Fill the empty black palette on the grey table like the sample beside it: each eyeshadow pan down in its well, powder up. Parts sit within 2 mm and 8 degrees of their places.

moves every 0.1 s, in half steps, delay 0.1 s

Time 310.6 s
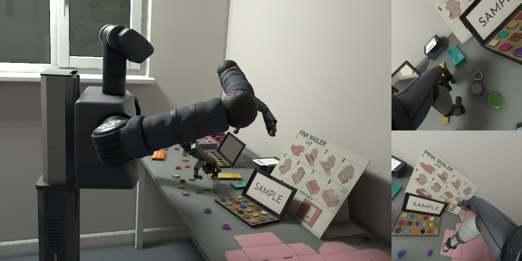C515 R556591597500600500599500512096t515488623i521606624m504606625r487607622l472604602e533557513 L524664670503600501405503469022t516479607i517427608m506456574r490460566l478461560e428641691

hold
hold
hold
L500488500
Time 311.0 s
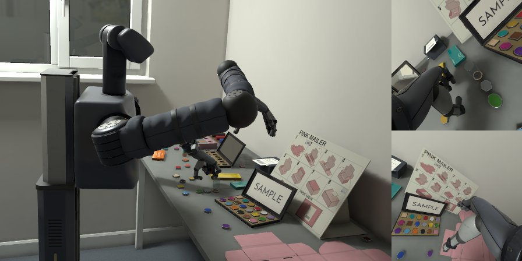C515 R556591597500600500599500512096t515488623i521606624m504606625r487607622l472604602e533557513 L524664670503600501405503469022t516479607i517427608m506456574r490460566l478461560e427641690

L501476498
L499468492498492499500
L497468485497482497500
L497476479494472498500
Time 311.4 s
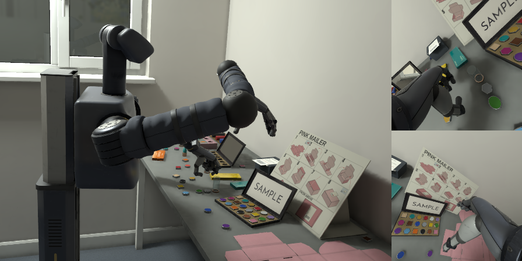C515 R556591597500600500599500512096t515488623i521606624m504606625r487607622l472604602e533557513 L524659669504600500406504465022t516479607i517427608m506456574r490460566l478461560e429640691

L500488476493468496500
L501492477491466495500
L500492479491466495500
L500494482492466493500
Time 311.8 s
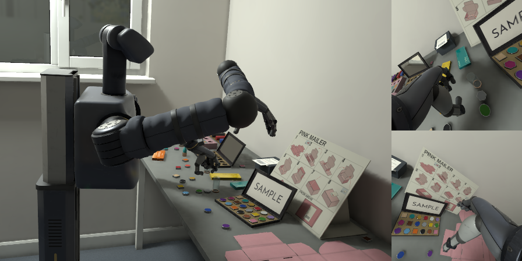C515 R556591597500600500599500512096t515488623i521606624m504606625r487607622l472604602e533557513 L524656664507600496417504444022t516479607i517427608m506456574r490460566l478461560e436646686

L500496484494466495500
L500498487494466495500
L499500489494466495500
L498500487497466495500
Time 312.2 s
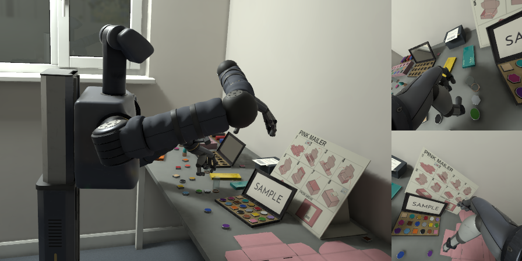C515 R556591596500600500599500512096t515488623i521606624m504606625r487607622l472604602e533557513 L524656661513599493434504425022t516479607i517427608m506456574r490460566l478461560e442652679

L499500489497466495500
L502500489497470495500e524552402
L501502490498474496500e517566354
L496506489497472497500e515550360
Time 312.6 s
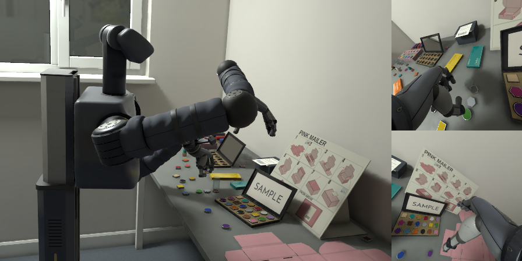C515 R556591597500600500599500512096t515488623i521606624m504606625r487607622l472604602e533557513 L524656658519598494454503411022t516479607i517427608m506456574r490460566l478460560e447660667

L496506486498470496500e513528395
L499514486500470494500e504516422
L502530489501476496500
L501542490500484497500
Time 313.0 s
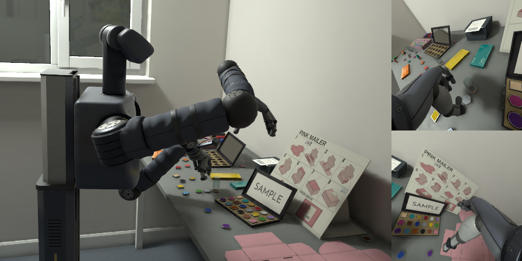C515 R556591596500600500599500512096t515488623i521606624m504606625r487607622l472604602e533557513 L524658656523597497474503404022t516479607i517427608m506456574r490460566l478461560e449667643

L500534494
L500520497
L500510500
hold
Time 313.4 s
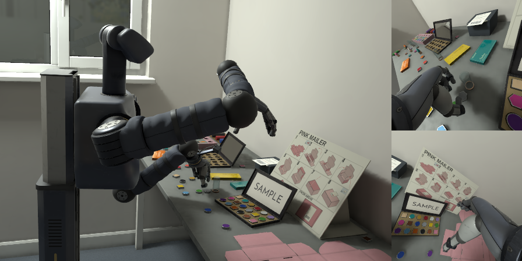C515 R556591597500600500599500512096t515488623i521606624m504606625r487607622l472604602e533557513 L524664655524597498479503402022t516479607i517427608m506456574r490460566l478460560e444668639

hold
L500498500
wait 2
L500488500
L500478500
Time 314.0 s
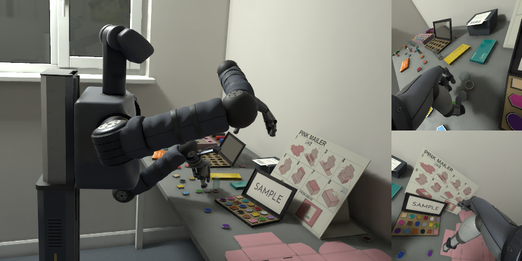C515 R556591596500600500599500512096t515488623i521606624m504606625r487607622l472604602e533557513 L524664655524597498479503402022t516479607i517427608m506456574r490460566l478460560e444668639

L500480494
L498490490500502500500
L497504492
L497516495500502500500
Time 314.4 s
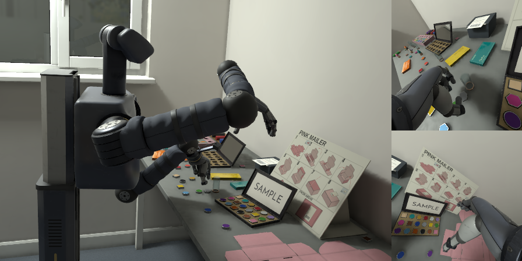C515 R556591596500600500599500512096t515488623i521606624m504606625r487607622l472604602e533557513 L524661654524597498478504403022t516479607i517427608m506456574r490460566l478461560e447668638

L501520496500502500500
L504516495
L503510497
hold
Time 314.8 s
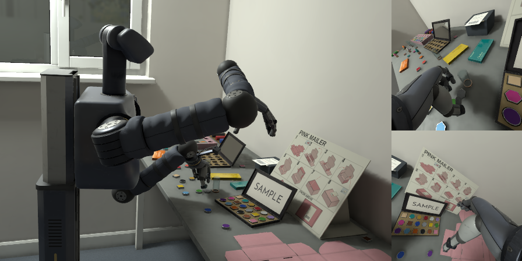C515 R556591596500600500599500512096t515488623i521606624m504606625r487607622l472604602e533557513 L524664653524597498477504403022t516479607i517427608m506456574r490460566l478460560e444668638

hold
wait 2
L501514498500498500500
L501528498500496500500
L500526497
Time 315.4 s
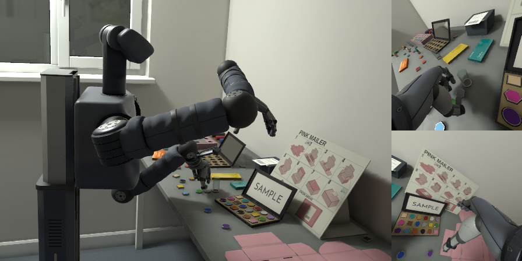C515 R556591596500600500599500512096t515488623i521606624m504606625r487607622l472604602e533557513 L525666653524597498477504403022t516479607i517427608m506456574r490460566l478460560e443668637

L498518499
hold
L500502500
hold
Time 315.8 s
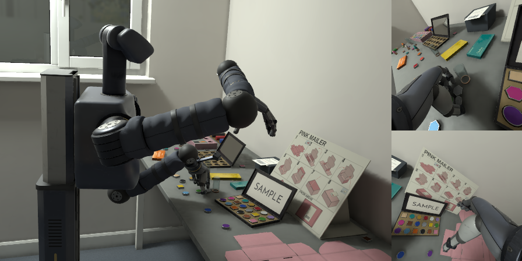C515 R556591596500600500599500512096t515488623i521606624m504606625r487607622l472604602e533557513 L524670652524597498479503402022t516479607i517427608m506456574r490460566l478460560e440668636

hold
L500502500
L500506500
Le498498506
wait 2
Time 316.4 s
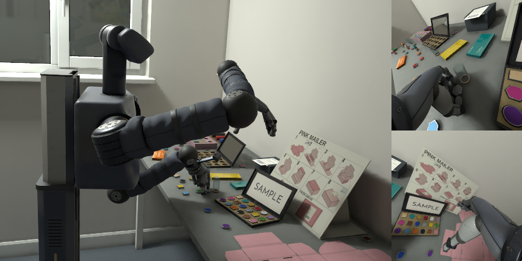C515 R556591596500600500599500512096t515488623i521606624m504606625r487607622l472604602e533557513 L524671652524597498479504402022t516479607i517427608m506456574r490460566l478460560e439668637

hold
L500502500
L500506500
hold
hold
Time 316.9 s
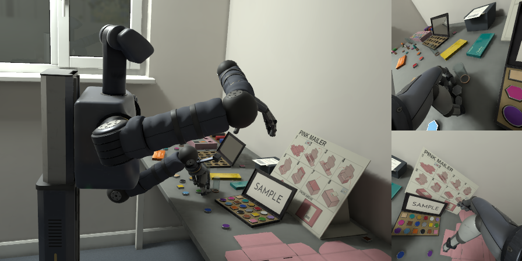C515 R556591596500600500599500512096t515488623i521606624m504606625r487607622l472604602e533557513 L525671652524597498479504402022t516479607i517427608m506456574r490460566l478460560e439668637

hold
Lt501495500i501505500
hold
Li501505500
Li500505500
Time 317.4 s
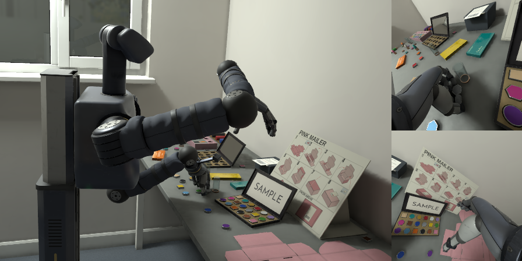C515 R556591596500600500599500512096t515488623i521606624m504606625r487607622l472604602e533557513 L524671652524597498479503402016t517475606i517432608m506456574r490460566l478460560e439668637

Li500505500
Lt500498500i500505500
Lt500497500i501505500
Lt500500499i500501499l500500499
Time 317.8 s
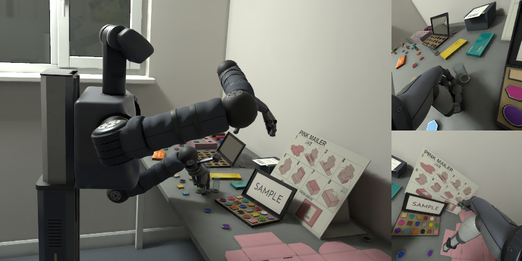C515 R556591596500600500599500512096t515488623i521606624m504606625r487607622l472604602e533557513 L524671652524597498479503402012t517474606i518436608m506457574r490460566l478460560e439668637

Li500501499m500500498r500500498l500500498
Lm500500497r500500497
Lt500498500i500502499l501500498
Lm500500498
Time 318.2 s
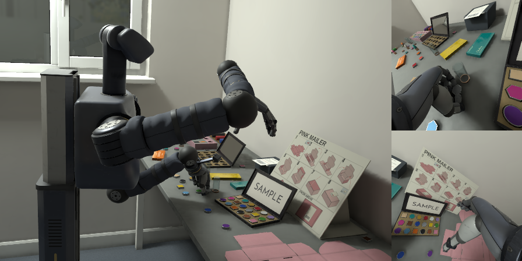C515 R556591596500600500599500512096t515488623i521606624m504606625r487607622l472604602e533557513 L525671652524597498479503402012t517474606i518436608m506456572r490460564l478460558e439668637

hold
hold
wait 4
L500488500
L498476506
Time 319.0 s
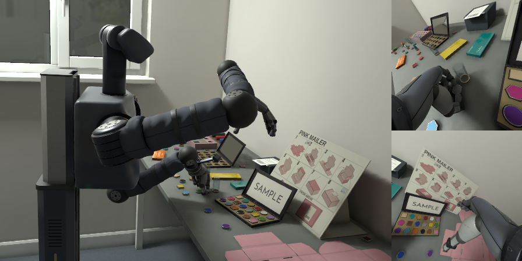C515 R556591596500600500599500512096t515488623i521606624m504606625r487607622l472604602e533557513 L524671652524597498479504402011t517473606i518436608m506456570r490460563l479460557e439668637

L496468526500506500500
L493464552500514500500
L491468582500522500500e488490566
L492472601500528500500e478484581
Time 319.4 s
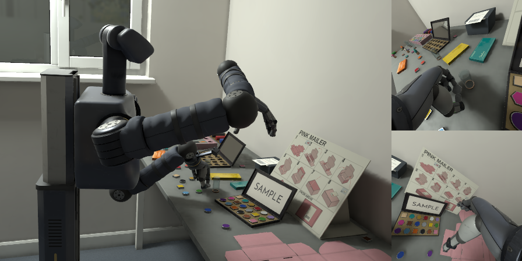C515 R556591596500600500599500512096t515488623i521606624m504606625r487607622l472604602e533557513 L524665658524597497474503404011t517473606i518436608m506456570r490460563l479460557e441668641

L497470608500534500500e479478585
L505466607500536500500e489474583
L515462605500536500500e502470584
L522462603501536498500
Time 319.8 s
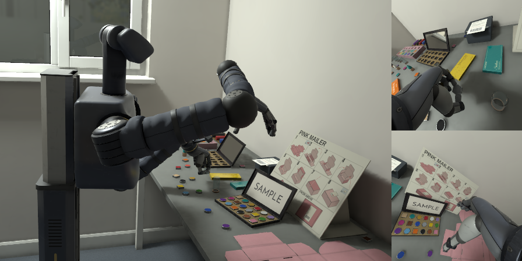C515 R556591597500600500599500512096t515488623i521606624m504606625r487607622l472604602e533557513 L523659680522597491452503412011t517473606i518436608m506456570r490460563l479460557e438663659

L526466604501536498500
L526472604500534500500
L524478607498532499500
L521488608498532499500
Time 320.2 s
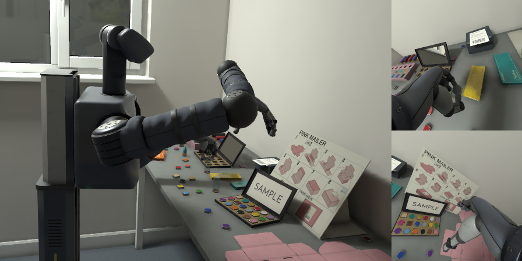C515 R556591597500600500599500512096t515488623i521606624m504606625r487607622l472604602e533557513 L529652702519597486431503428011t517473606i518436608m506456570r490460563l479460557e441655676

L517498609501532498500
L514508610501532498500
L513516611500532500500
L512524608500532500500
